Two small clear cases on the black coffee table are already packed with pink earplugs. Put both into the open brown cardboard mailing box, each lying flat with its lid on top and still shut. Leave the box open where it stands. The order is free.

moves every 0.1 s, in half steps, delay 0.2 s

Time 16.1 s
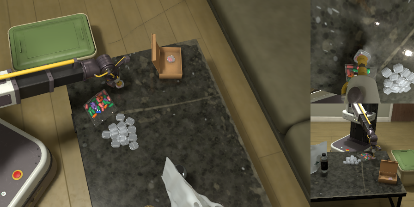C562 R470824444523596512584486448000e437771427

R575484504507504488500
R594482506509504482500
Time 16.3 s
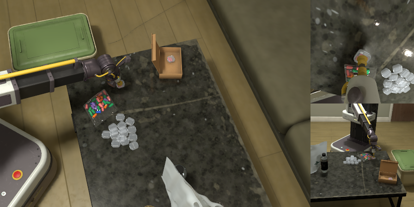C562 R473823444525596513584486447000e441771427

R604480509509506482500
R603478513507506485500
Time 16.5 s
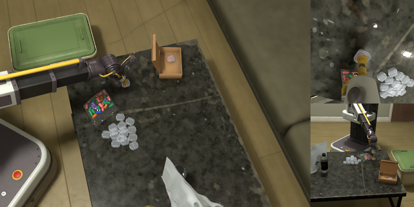C562 R482821445530594515582483445000e448770426

R599480518504504491500
R599482523501502496500
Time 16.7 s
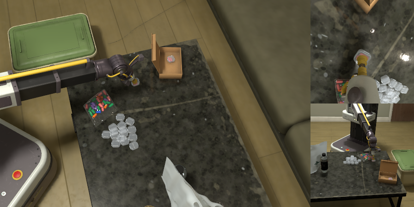C562 R493819446536592517579479443000e456769427

R598482530
R594482539501500498500
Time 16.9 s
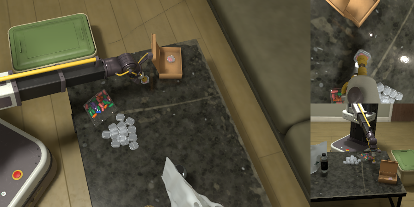C562 R504817448539590518578478442000e466768430

R587486551
R583490563500498497500
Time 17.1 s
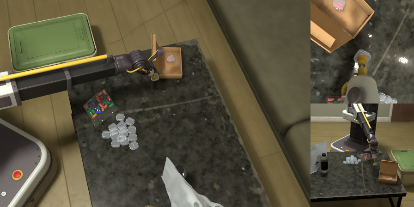C562 R515815452539590518578478442000e476767434

R571500575500496497500
R554512577501494498500
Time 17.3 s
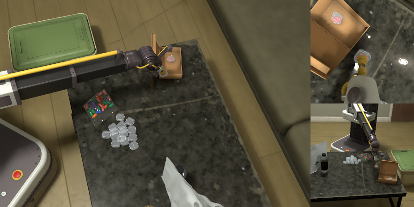C562 R524814458540590519578477442000e485766440

R537518571501494498500
R517520556500496500500
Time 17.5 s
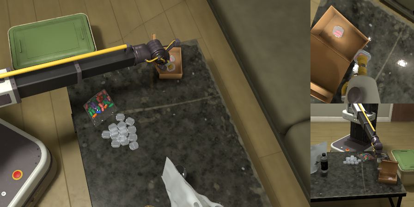C562 R530814464540590519579477443000e488766444

R505512529500498500500
hold
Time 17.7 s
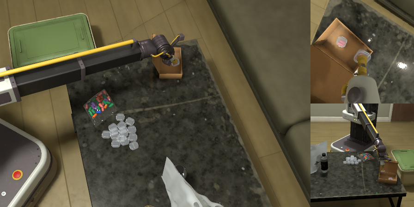C562 R535816474540589520580477445000e494770454

hold
hold
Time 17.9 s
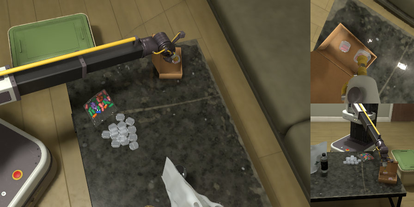C562 R535817476540589520580477445000e494770454

R500500500
R497508500498500506500
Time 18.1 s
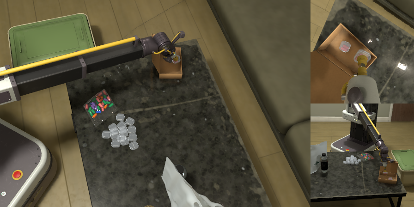C562 R535817476540589521580477445000e494770454

R490524500493500515500
R487534500487500523500
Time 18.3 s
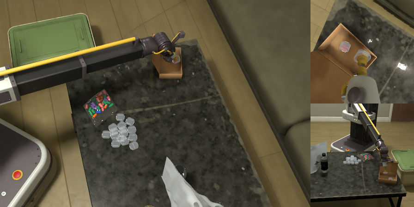C562 R535818476539590520581478445000e494770455

R487536500485498529500
R490534500483498532500
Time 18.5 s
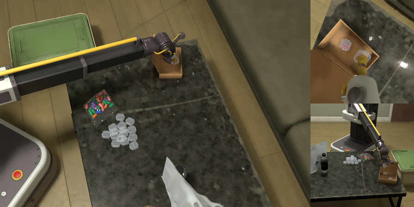C562 R533822476531594516582482446000e497772456

R493534500483500532500
R496538499484500531500
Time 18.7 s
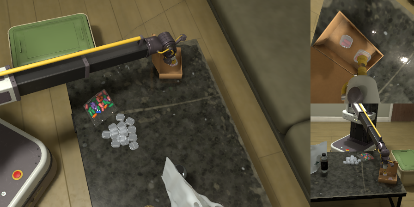C562 R532826476520597511585489448000e501774459

R496544499485500526500
R497540500490500520500
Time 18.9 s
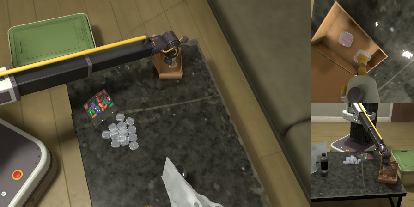C562 R532828476511599506585494448000e503775461

R500530500
R501516498
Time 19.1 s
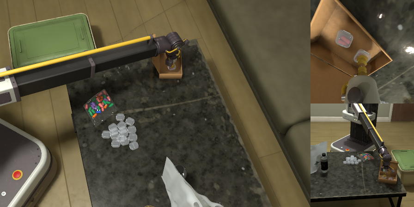C562 R531834476501600500586500448000e509781464

R500508500
hold
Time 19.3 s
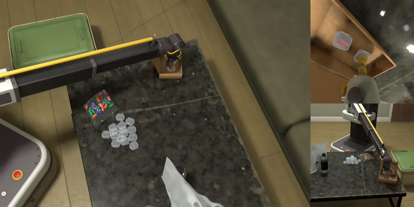C562 R531836476500600500586500448000e510783464

hold
R500500500500500500530
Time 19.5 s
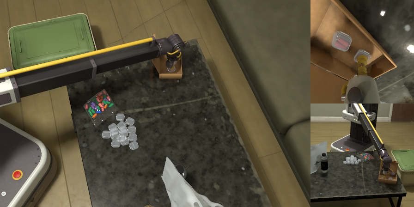C562 R531836476500600500586500448000e510783464

hold
hold
hold
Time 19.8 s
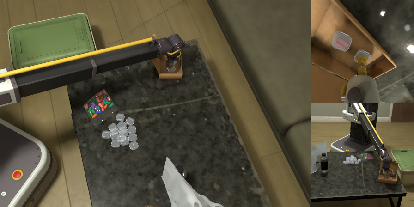C562 R531836476500600500586500448000e510783464

hold
hold
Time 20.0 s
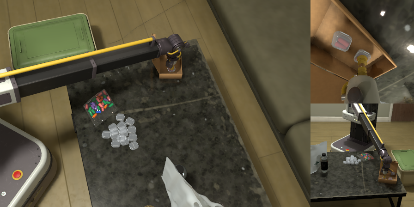C562 R531836476500600500586500448040e510783464

R500492500
R500476500501500498500
R500456500504500491500
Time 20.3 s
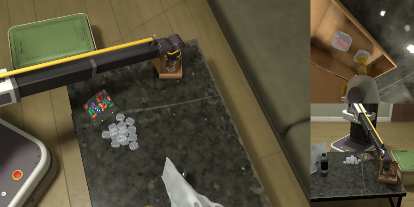C562 R531836476500600500586500448040e510783464

R500440500510500480500
R498436499513500473500
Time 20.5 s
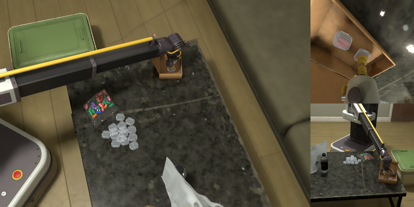C562 R531833476501600501586500448040e509778463

R498444499515500471500
R500446500516500469500
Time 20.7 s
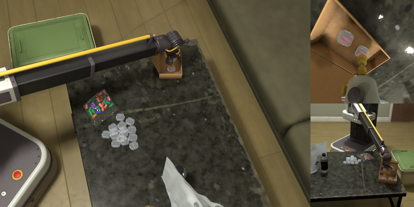C562 R531828476507600504585496448040e506775462

R500446500516500469500
R500448500515500474500
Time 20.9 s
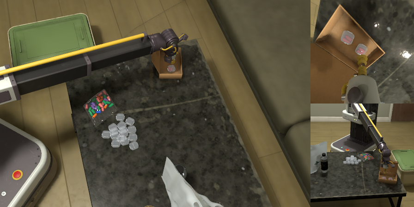C562 R531820476521597511584488448040e498768458

R500450500511500479500
R500462500507500485500
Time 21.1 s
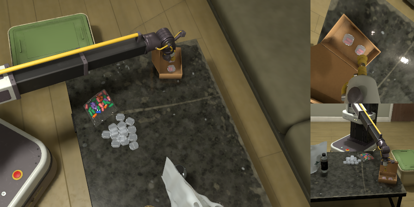C562 R531814476531594516583482447040e493764455

R500480500503500492500
hold
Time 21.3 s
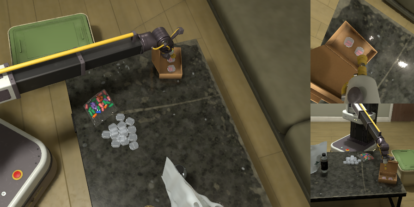C562 R531809476538590520581478446040e491762454

hold
hold
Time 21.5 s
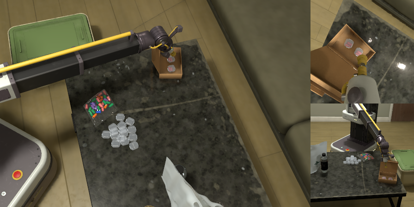C562 R531808476540589521581477446040e490761454

hold
hold
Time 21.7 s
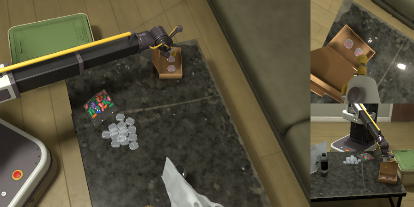C562 R531808476540589521581477446040e490761454

hold
hold
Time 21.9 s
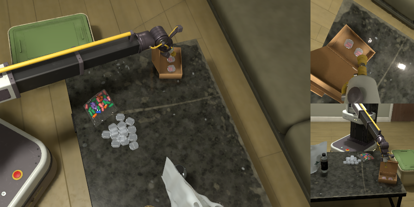C562 R531808476540589521581477446040e490761454

hold
hold
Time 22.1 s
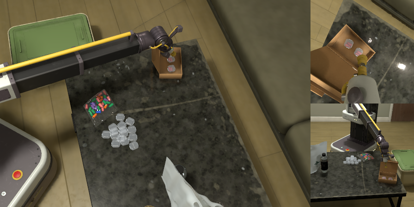C562 R531808476540589521581477446040e490761454

hold
hold
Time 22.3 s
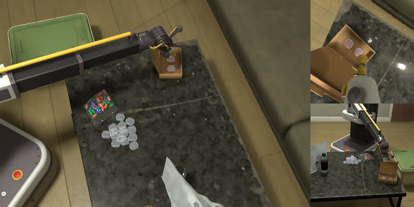C562 R531808476540589521581477446040e490761454

done
